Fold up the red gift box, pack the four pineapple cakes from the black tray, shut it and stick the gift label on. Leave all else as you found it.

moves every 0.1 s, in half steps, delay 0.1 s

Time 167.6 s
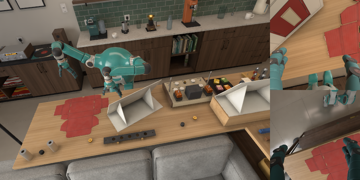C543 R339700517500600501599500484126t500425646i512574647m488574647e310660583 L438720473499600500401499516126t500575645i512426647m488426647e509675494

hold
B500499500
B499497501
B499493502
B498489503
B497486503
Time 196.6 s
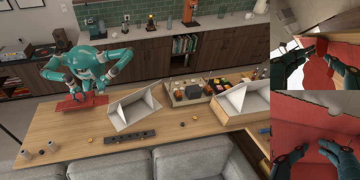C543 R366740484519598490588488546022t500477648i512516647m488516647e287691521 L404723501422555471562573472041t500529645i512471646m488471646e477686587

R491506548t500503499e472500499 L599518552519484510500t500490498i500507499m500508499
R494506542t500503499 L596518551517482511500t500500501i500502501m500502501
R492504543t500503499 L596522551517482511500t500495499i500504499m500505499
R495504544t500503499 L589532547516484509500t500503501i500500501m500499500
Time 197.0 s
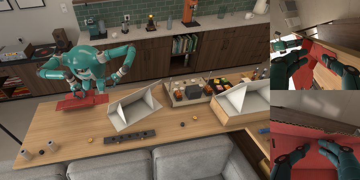C543 R364741494519598490588488545017t500481646i512515646m488516647e281691521 L426727512421553468558581489031t500524645i512476646m488476646e479686604

R495504544 L575548539513486508500m500499500e499508539
R495502544 L547576524510492505500
R494500536502502499500i500502501 L519600510
R492494494504514499500 L503612503
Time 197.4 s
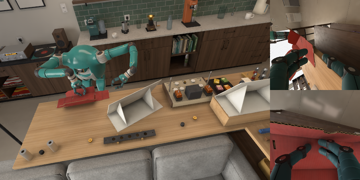C543 R363741503519598490589487545015t500483646i512515646m488516647e278690521 L436743518421551467555584499033t500526645i512475647m488476646e479688607

R487486452506524498500 L500604500499500498500
R482488430505522496500 L500566500
R478498431501512497500i500499500e502498499 L500522500
R481512447500506500500
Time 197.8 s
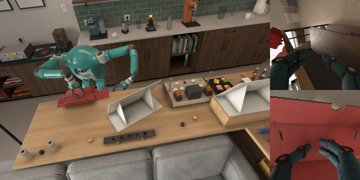C543 R360739493519598491593484532016t500483646i512517647m488516647e278691521 L436757517421552466555583498033t500526645i512475647m488476646e479688601

R489522468
R495530485 L500500500
R498532494
R501532496
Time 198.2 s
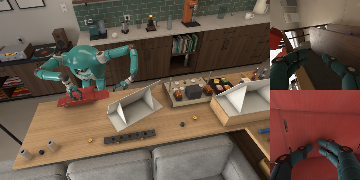C543 R358741487519598490594485531012t500487644i512516647m488516647e277692521 L436757518421552466556583498033t500526645i512475647m488476646e479689601

Rt500494503
Rt500493504
Rt500492504
Rt500491505 L494502496
Rt500490505 L462502490500496500500
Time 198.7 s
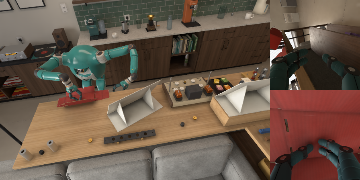C543 R358742487519598490594485531011t500488643i512516647m488516647e277692521 L436757518422552466556583498033t500526645i512475647m488476646e479689601

Rt500489505 L433500485500492500500
Rt500488506 L436484487500492500500
Rt500487506 L456466490
Rt500486506 L477450495e500500523
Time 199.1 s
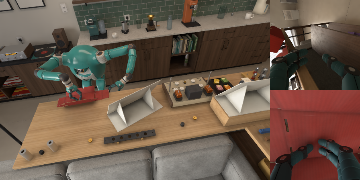C543 R358741487519598490594485531011t500487643i512516647m488516647e277692521 L424754516423552463556583501033t500526645i512475647m488476646e479688601

Rt500485506 L488440496m500499500
Rt500485506 L490436495502500499500
Rt500484505 L485436493504502499500
Rt500484505 L477440489503504497500
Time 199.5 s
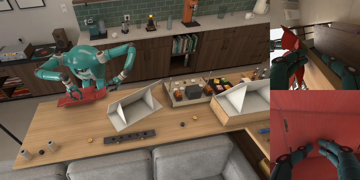C543 R358741487519598490594485531012t500486645i512516647m488516647e278692521 L421741516424553463556583501033t500526645i512475647m488476646e479687606

Rt500483505 L469442485504504494500m500498501
Rt500483505 L461446480507506491500
Rt500483505 L454454478509506488500m500497501
Rt500483505 L448462474508506487500
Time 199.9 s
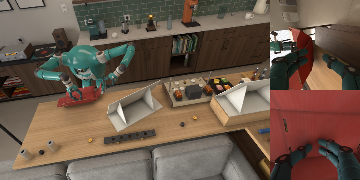C543 R358741487519598490594485531014t500485645i512516647m488516647e278692521 L414729513426559468561579502034t500526645i512475647m488475647e478685604

Rt500482505 L443470471509508484500
L441478466512510481500
L439484464515510476500m500499500
L437490461518508466500
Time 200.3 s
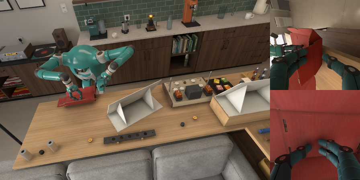C543 R358741487519598490594485531014t500484645i512516647m488516647e278692521 L400722507434572479573568504034t500526645i512475647m488474647e476686583

Rt500483505 L438494458519508457500e448490366
L441506459518504449500m500499500
L447518464516502443500
L462534471513500442500
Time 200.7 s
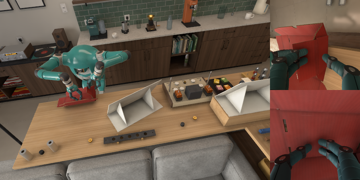C543 R358741487519598490594485531014t500484645i512516647m488516647e278692521 L389723500463593492592537509033t500526645i512475647m488476646e463683555

L477542478512500445500
Rt500484505 L493546486510500456500i500499500
L506542492506500470500
L511530494503500484500m500501500
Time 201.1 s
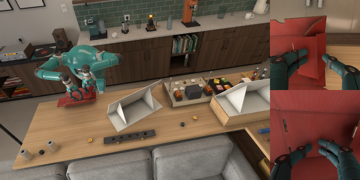C543 R358741487519598490594485531014t500484645i512516647m488516647e278692521 L386730498494600499599506510035t500526645i512473647m488474647e449681542

hold
Li500504500
hold
Li500505499
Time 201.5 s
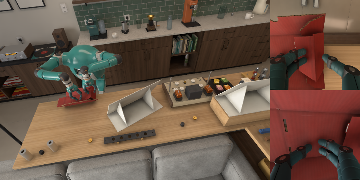C543 R358741487519598490594485531014t500484645i512516647m488516647e278692521 L386731497496600499599504510036t500526645i512472647m488474647e449681541

R497524492502498499500t500477504i500507500m500507500 L505496496t500496500i500502499
R492504490502494499500t500466502i500515500m500515500 L504462494501500502500i500501499
R480484490501488491500t500457500i500522500m500522500 L500426494499500504500t500496500e495468510
R455468503499480468500t500455496i500521500m500521500 L494406494495500504500t500496500
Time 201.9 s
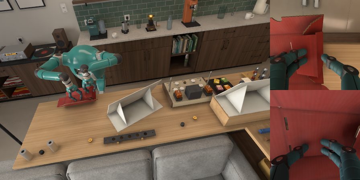C543 R358740486519598491593485534039t500468647i512524647m488525647e278692521 L387725497495600499599505510032t500523645i512473646m488475647e449680541

R435462519498472448500t500474495 L480416490491502503500t500496500m500499500
R421466528497468437500t500505500 L461460474484504508500t500499500m500501500
R416476532496472440500t500518502 L454508461481506511500t500493498i500506499m500507498
R406488533494480453500t500519502m500501500e365552573 L467554467487506511500t500493497i500507499m500508498
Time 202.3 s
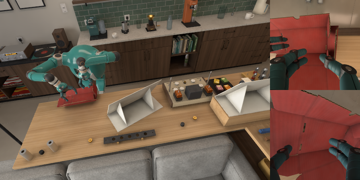C543 R344732490555583498572453551083t500442644i512541647m488542647e252699526 L381712492490599489599511508028t500519645i512473646m488475647e445673542

R411500542495488468500e388530578 L483578483492504507500t500500501i500500501m500501500
R430510565498492477500t500505500 L497588492t500502502i500503501m500502501
R454516584500496483500 L502584499i500503501m500502501
R468520596502498487500 L503578503i500505500
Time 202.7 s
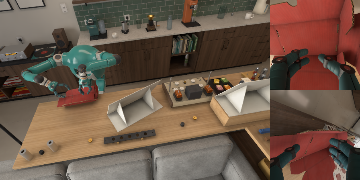C543 R327733504574567501555439557068t500456645i512542647m488542647e223708546 L378730488486598485599515505021t500517646i512478647m488481646e447681539

R481516585503500490500 L503564503i500505500m500503500
R491510548502500495500 L503550501t500496498i500503499m500502499e506514500
R508504512 L502534499t500488495i500508497m500508497e502506499
R535502492 L500522500t500502501i500502500m500501501
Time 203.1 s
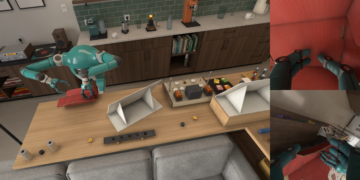C543 R324735516577564501552436557068t500457645i512542647m488542647e216707555 L378740489486598484599515505014t500514644i512482646m488484646e448685539

R548496479502498499500e535506454 Lt500506503
R539482467501498497500 Lt500507504m500497502
R526468459501500496500 Lt500503502i500500501m500502499
R524466455502500489500 Lt500504502m500502499
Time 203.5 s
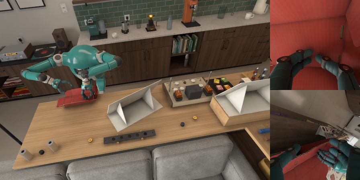C543 R332732511578563502551435557068t500457645i512542647m488542647e222708548 L378740489486598484599515505007t500509642i512487645m488485647e448685539

R535470460503500484500 Li500499501
R545480471502500482500 Lt500505503i500498501m500499500
R554490485502502482500 Lt500506503
R558504501502502487500 Li500497501
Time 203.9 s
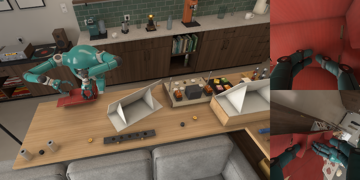C543 R342726504585552504542428555068t500456645i512542647m488542647e230713540 L378740489486598484599515505006t500510642i512487645m488486646e448685539

R551516514502500493500e521510482
R540522522
R526524525t500501501 Lt500507503
R518524526 Lm500499500
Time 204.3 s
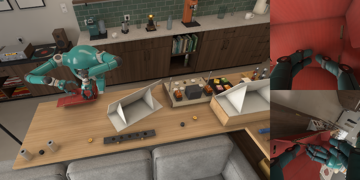C543 R351730509587550504540426554068t500457645i512542647m488542647e233715537 L378740489486598484599515505007t500510642i512487645m488485646e448685539

R510514516
R496490489t500501500 Lt500506503
R479472471 Lt500505503i500498501m500501500
R462464465499500503500 Li500499501
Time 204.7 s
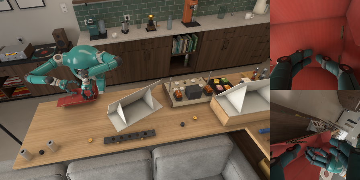C543 R350728508587550504540426554067t500458646i512542647m488542647e233715537 L378740489486598484599515505007t500510642i512486645m488484646e448685539

R448470472498500507500
R436484480497500510500t500499500e474474522
R438500475497500516500 Li500498501
R459514449497500522500 Lt500506503
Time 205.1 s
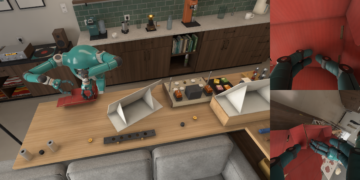C543 R339725503584555503544430556067t500458646i512542647m488542647e229711540 L378740489486598484599515505007t500510642i512487645m488485646e448685539

R476522421496500525500 Lm500499500
R481524411497500522500 Li500497501
R483524410496500518500e549492464
R489522410498500511500e551492465 Lt500507503
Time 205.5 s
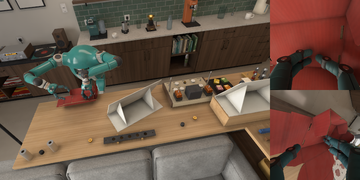C543 R334729487574568502555439558068t500457646i512542647m488542647e235709535 L378740489486598484599515505007t500510642i512486645m488485646e448685539

R500520409498502507500
R512522409499502503500 Lt500506503
R526520429501502496500 Lt500505503i500498501m500501500
R538514476502502487500
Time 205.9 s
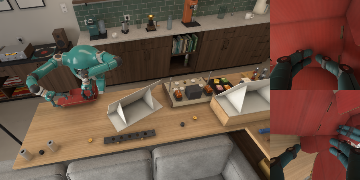C543 R336734467572570502556441558068t500457646i512542647m488542647e251710526 L378740489486598484599515505007t500510642i512486645m488485646e448685539

R538500516503502484500
R520482538502500487500
R505468545500500489500 Lt500506503
R509468548502500487500e461500520 Lm500499500
